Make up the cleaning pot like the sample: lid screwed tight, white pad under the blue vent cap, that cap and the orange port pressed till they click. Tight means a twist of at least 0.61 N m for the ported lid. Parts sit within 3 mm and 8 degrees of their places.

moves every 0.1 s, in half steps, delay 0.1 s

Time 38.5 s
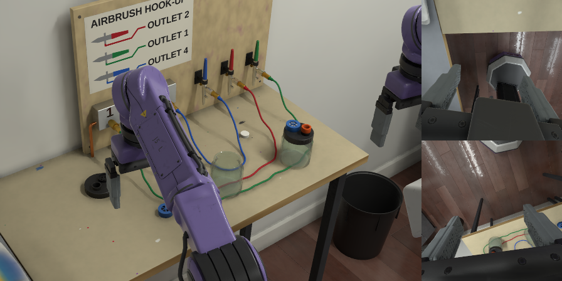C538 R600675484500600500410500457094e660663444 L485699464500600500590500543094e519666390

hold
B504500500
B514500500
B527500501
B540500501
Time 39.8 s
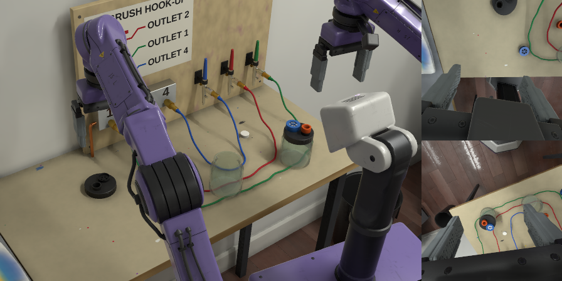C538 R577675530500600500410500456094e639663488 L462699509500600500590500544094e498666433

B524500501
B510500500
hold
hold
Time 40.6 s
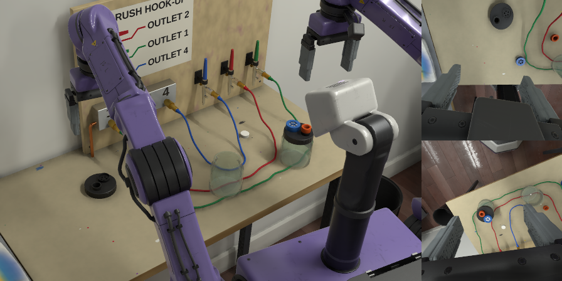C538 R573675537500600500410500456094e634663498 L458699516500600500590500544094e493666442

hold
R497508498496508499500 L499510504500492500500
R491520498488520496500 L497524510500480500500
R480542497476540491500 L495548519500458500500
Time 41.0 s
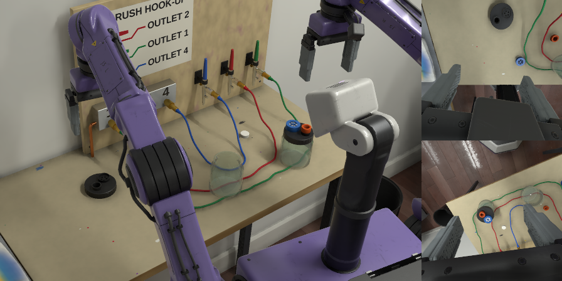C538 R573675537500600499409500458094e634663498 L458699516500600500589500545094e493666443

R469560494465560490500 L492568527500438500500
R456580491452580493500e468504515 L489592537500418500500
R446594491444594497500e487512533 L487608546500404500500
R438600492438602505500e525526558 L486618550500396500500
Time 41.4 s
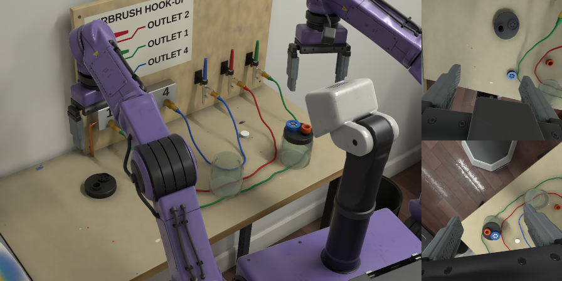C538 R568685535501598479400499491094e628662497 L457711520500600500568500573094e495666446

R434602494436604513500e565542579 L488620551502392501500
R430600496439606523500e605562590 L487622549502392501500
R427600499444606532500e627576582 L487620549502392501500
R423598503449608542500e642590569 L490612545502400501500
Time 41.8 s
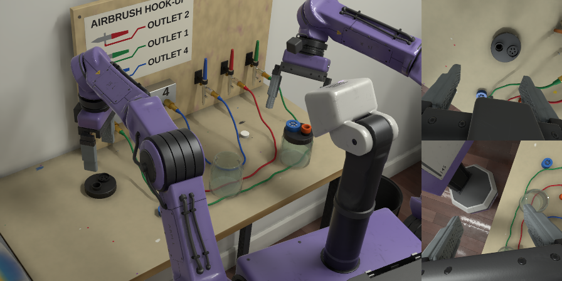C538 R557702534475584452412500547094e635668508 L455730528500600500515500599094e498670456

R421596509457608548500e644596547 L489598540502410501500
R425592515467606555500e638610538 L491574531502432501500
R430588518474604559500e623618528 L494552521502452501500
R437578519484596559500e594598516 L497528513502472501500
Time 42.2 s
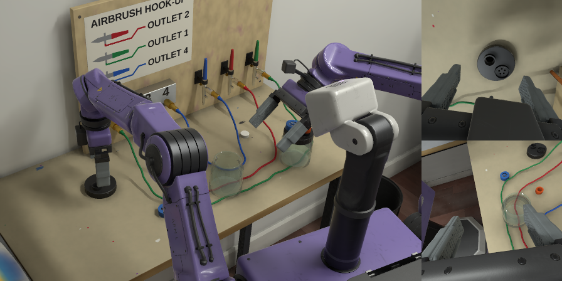C538 R545718536430561463454501589094e656682518 L453746535500600500468500595094e499677465

R445568518491588557500 L499514507
R460550512497568546500
R475534509501550534500 L498502499
R488518506502530520500
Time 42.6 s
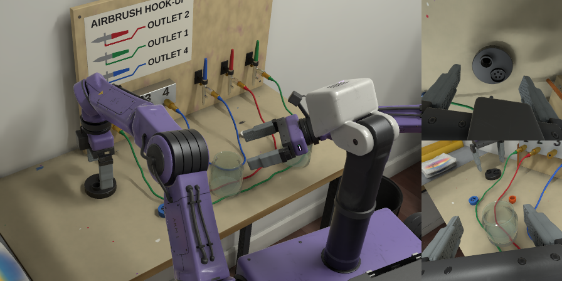C538 R536730538407537498498501600094e668694520 L453748536500600500459500591094e499679467

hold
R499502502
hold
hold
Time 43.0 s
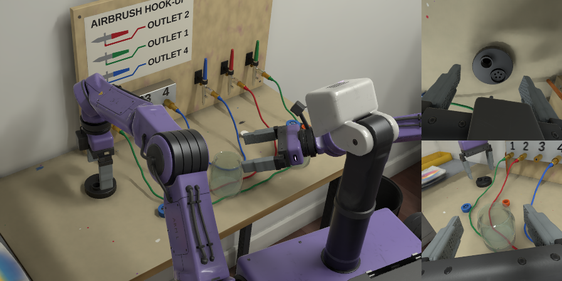C538 R535731539405531507508500600094e667694520 L453748536500600500460500591094e499678467

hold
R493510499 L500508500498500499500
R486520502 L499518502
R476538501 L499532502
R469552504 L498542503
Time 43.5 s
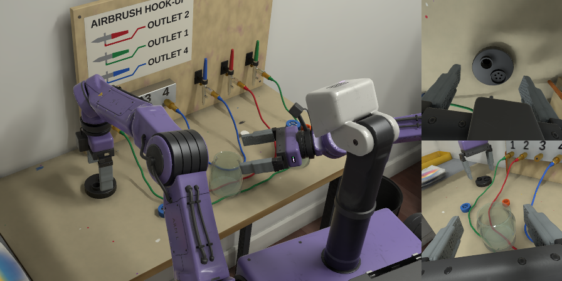C538 R534733539405531507508500600094e667694521 L453750536500600500460500591094e499679468

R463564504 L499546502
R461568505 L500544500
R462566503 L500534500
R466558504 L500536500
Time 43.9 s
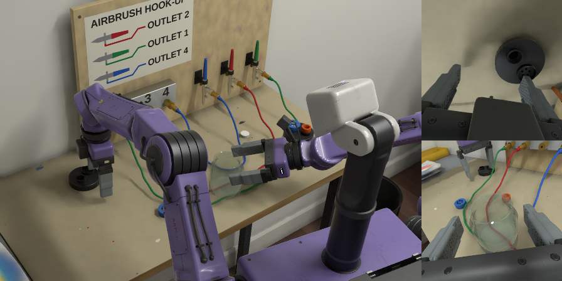C538 R528743539405531507508500600094e660697528 L452755536499600501460499591094e499680469

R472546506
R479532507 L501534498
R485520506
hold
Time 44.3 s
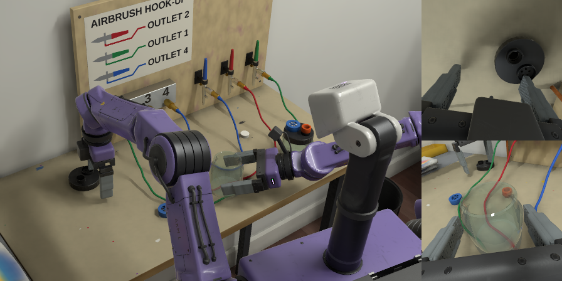C538 R525749539405530507508500600094e654702534 L452755536497600504459495591094e500679469

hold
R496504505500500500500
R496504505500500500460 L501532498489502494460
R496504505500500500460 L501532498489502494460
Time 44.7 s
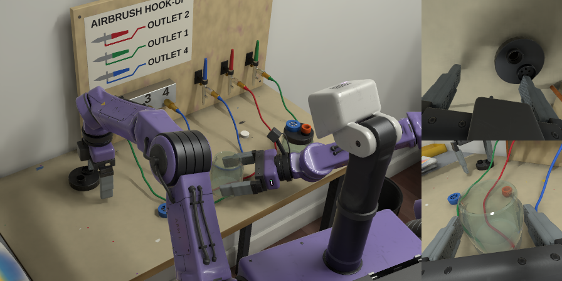C538 R524750540405530508508500600094e654702534 L452755536497600504459495591091e500679468

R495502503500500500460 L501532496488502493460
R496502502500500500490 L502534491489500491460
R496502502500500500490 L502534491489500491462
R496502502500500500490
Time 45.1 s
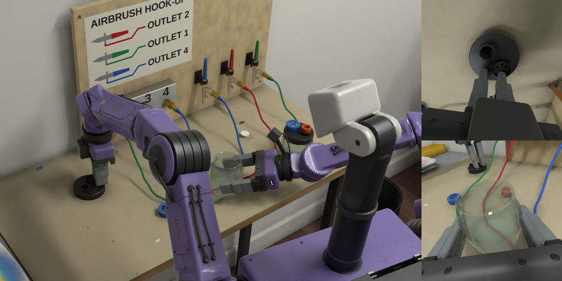C538 R524750540405530508508500600079e654702534 L452755537498600504460496592007e499680469

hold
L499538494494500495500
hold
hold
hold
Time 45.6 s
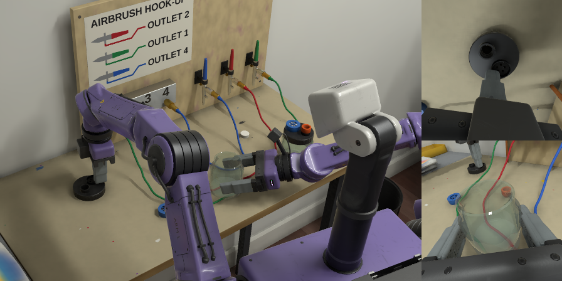C538 R524750540405530508508500600079e654703534 L452755537498600502460497592000e499680469

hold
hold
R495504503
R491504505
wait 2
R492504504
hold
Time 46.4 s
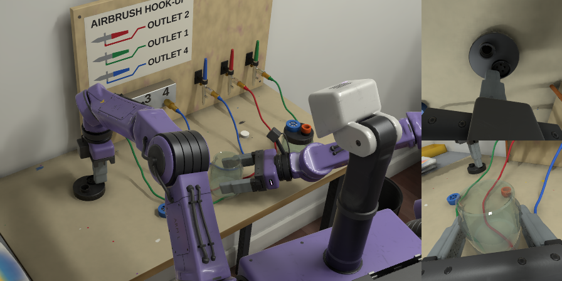C538 R524750540405530508508500600079e653702535 L452755537498600502460497592000e499680469

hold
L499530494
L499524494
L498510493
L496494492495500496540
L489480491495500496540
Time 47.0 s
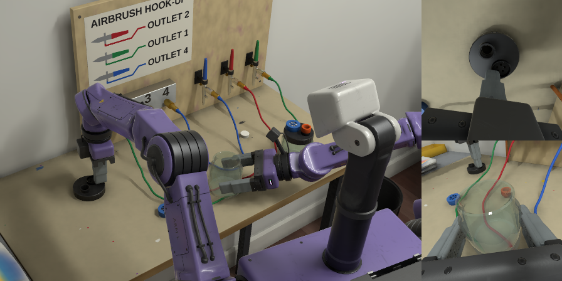C538 R524750540405530508508500600079e654702535 L452755537499600501460499592000e499680469

L481468492498500499540
L473464492498500499540
L470472489500500500540
L472484491500500500518
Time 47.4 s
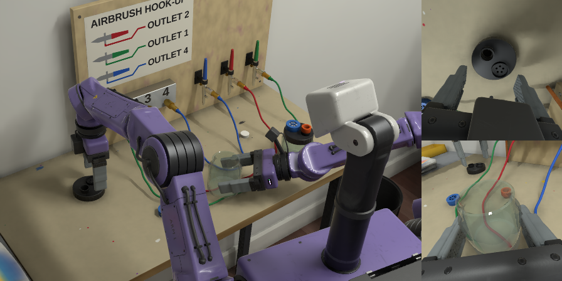C538 R523750540405530508508500600079e654703535 L449750535500600500460500592086e497680468

L478492493
hold
L494500498
hold
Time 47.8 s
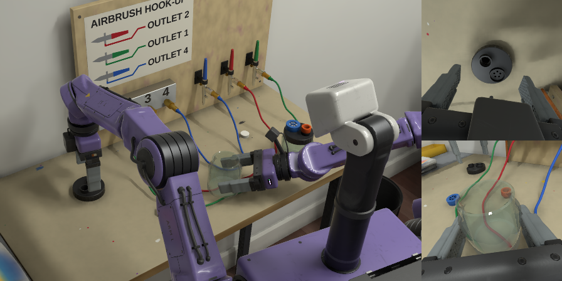C538 R523750540405530508508500600079e654703535 L446748534500600500460500592094e495680467

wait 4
L500502503
hold
hold
L499502502
hold
hold
L499508502
L498516499
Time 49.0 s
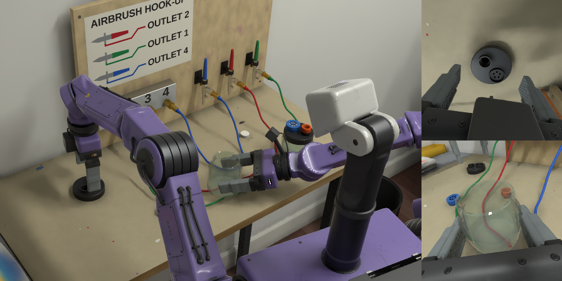C538 R523750540405530508508500600079e654702535 L446748534500600500460500592094e495680467

L498530499
L498540499
L498546499
L498546499
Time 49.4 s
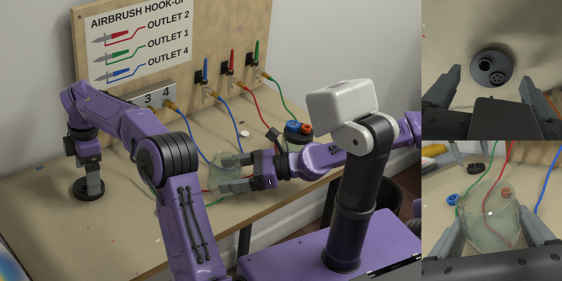C538 R523750540405530508508500600079e653702535 L446752534500600500460500592094e495680468

L500538500
L500528500
L500518500
hold
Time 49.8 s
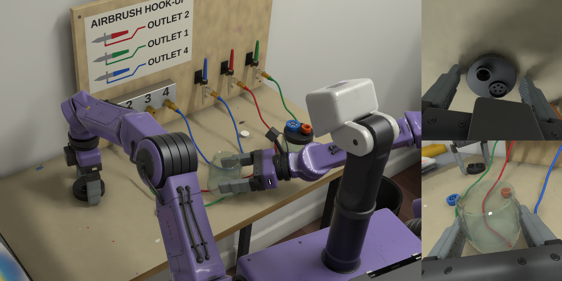C538 R523750540405530508508500600079e654702535 L446758533500600500460500592094e495682469

L499504502
hold
L499500502500500500460
L500500500500500500460
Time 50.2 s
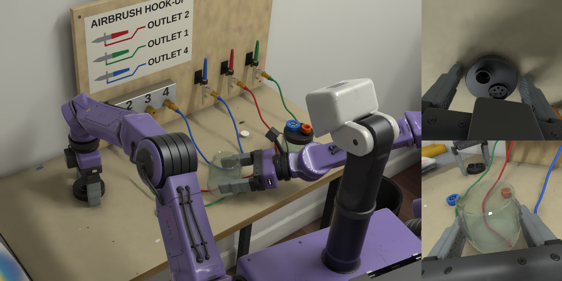C538 R523750540405530508508500600079e654702535 L446760533500600500460500592094e495682469

L500500500500500500460
L500500500500500500490
L499500502500500500490
L499502502500500500490
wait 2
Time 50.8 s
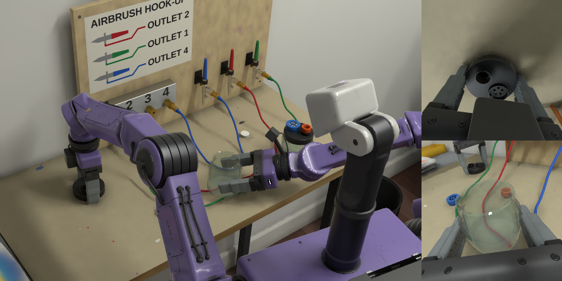C538 R523750540405530508508500600079e653702535 L446759534500600500460500592074e495682469

L500500500
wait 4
L503492502498498499500
L509478502
L525456504500494500500
L543436503500492500500
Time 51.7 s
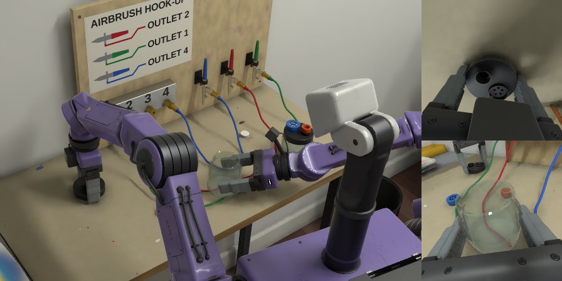C538 R523750540405530508508500600079e654702535 L446758534500600500459500591074e495682469

L568414505500488500500
L586400507498484499500
L602398509498482499500
L614404511498480499500
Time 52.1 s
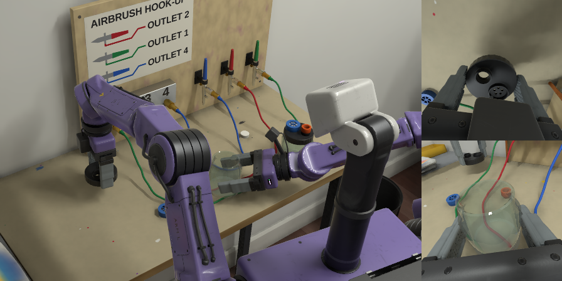C538 R523750540405530508508500600079e653703535 L455746534500600500454500589074e501677466

L625424509498480499500e558470469
L635444510498480499500e542470462
L645468510500480497500e531472461
L653484513501480498500e526478467
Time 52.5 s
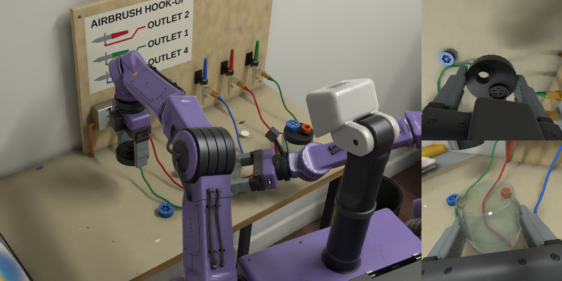C538 R523750540405530508508500600079e653702535 L475733536500600500445500583074e511671461

L657494514501478498500e530484475
L660498514500478500500e531490484
L657502511498480499500e529496492
L648506512498482499500e531502499
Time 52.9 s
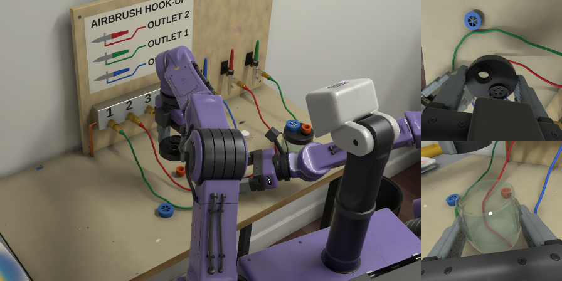C538 R523750540405530508508500600079e653702535 L499730538500600500435500576074e516668456

L627514511500484497500e522504505
L601520508501486498500e518506506
L566528506501490498500
L538532504
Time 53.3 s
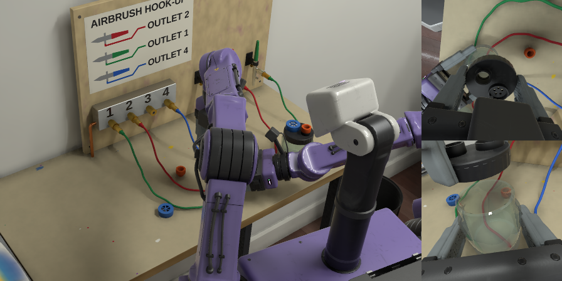C538 R523750540405530508508500600079e653702535 L521732540500600500428500570074e521669457

L516532502
L507528501
L502522501500498500500
L500514500
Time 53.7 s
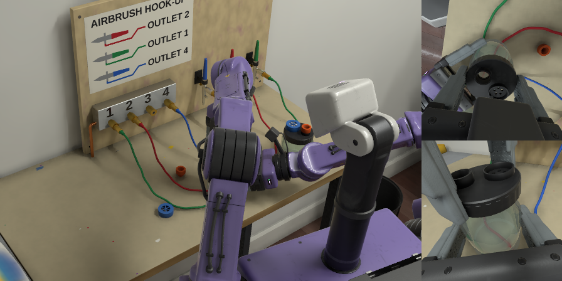C538 R523750540405530508508500600079e653702535 L526737540500600500426500568074e522670457

hold
hold
L500502503
hold
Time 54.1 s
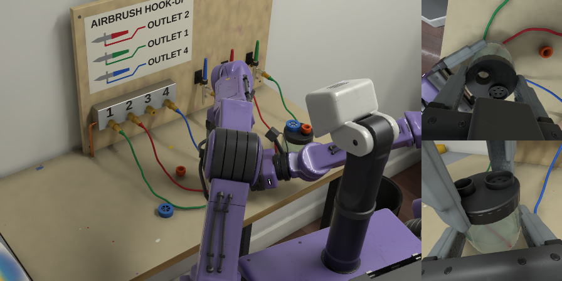C538 R523750540405530508508500600079e653702535 L526739540500600500426500567074e523670458

hold
L500500503501534498500
L502500501500568497500e456498504
L500500503500606497500e431500507
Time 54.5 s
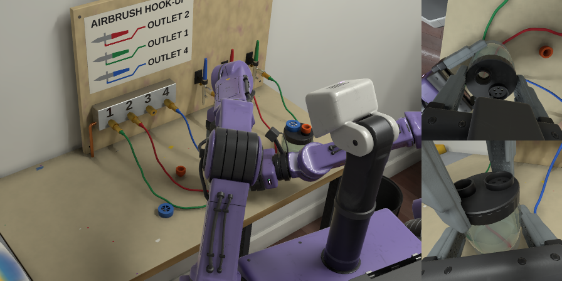C538 R523750540405530508508500600079e653703535 L526739540500600500428500569074e522670458

L500500503501626498500
L500500503501640498500
L500502503501644498500e429514513
L500502503500646497500
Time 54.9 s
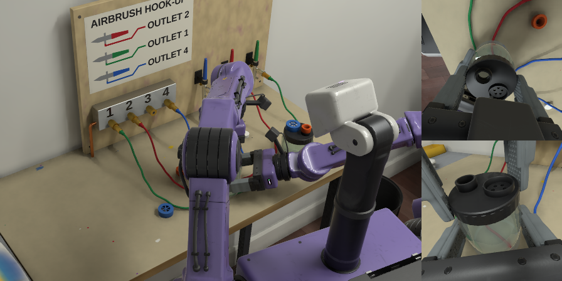C538 R523750540405530508508500600079e653702535 L526739540500600500483500599074e512670459

L500502503500646497500
L500502503500646497500e432524518
L500502503501646498500
L500502503501646498500
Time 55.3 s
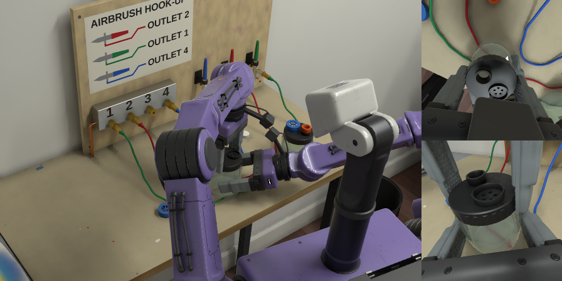C538 R523750540405530508508500600079e653702535 L526739540500600500560500580074e502673461

L502502501500646497500
L502502501500648497500
L502502501500648497500
L502502501501646498500e450544522
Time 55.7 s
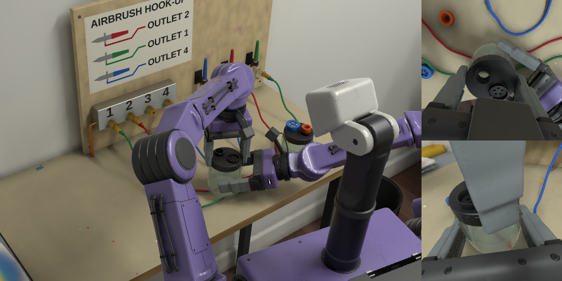C538 R523750540405530508508500600079e653702535 L526739540500600500599500511074e493677464

L502502501501646498500
L502502501501646498500
L502502501500646497500e459552523
L502502501500646497500
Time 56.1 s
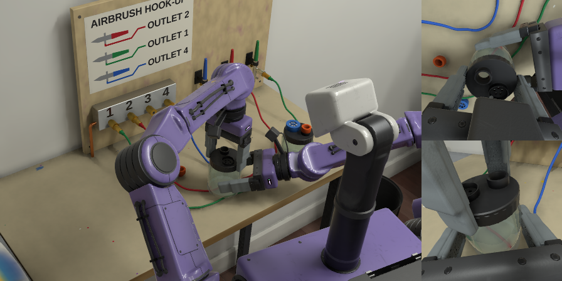C538 R523750540405530508508500600079e654702535 L526739540500600500576500435074e486684467

L502502501500646497500e465556526
L502502501501648498500
L502502501501648498500e473558525
L502502501501648498500
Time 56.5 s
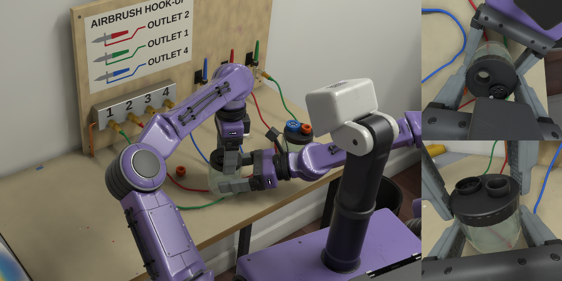C538 R523750541405530508508500600079e653702535 L526739540500600500505500400074e480692470

L502502501501646498500e480562525
L502502501501646498500
L500502500501646498500e487562526
L500502500501646498500
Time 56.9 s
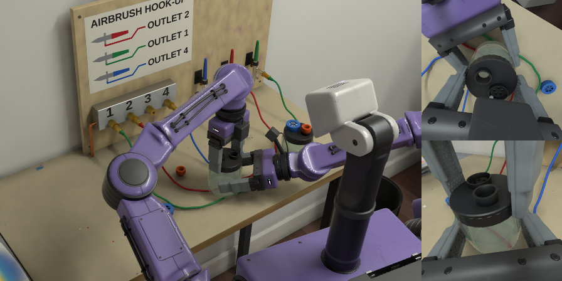C538 R523750541405530508508500600079e654702534 L526740540500600500431500428074e477701474

L500502500501646498500e496560525
L502502501501646498500
L502502501501646498500
L500502503501646498500e503538515
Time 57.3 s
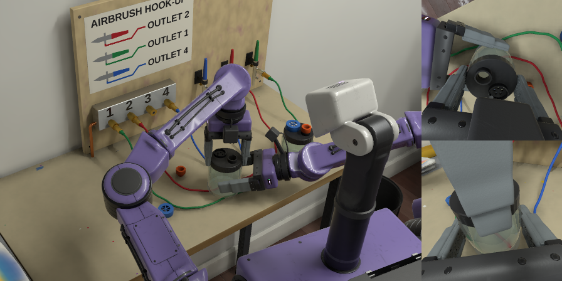C538 R523750540405530508508500600079e653702534 L526740540500600500400500501074e476710477

L500502503501646498500e501514506
L500502503501640498500
L502502501501630498500
L502502501500606500500
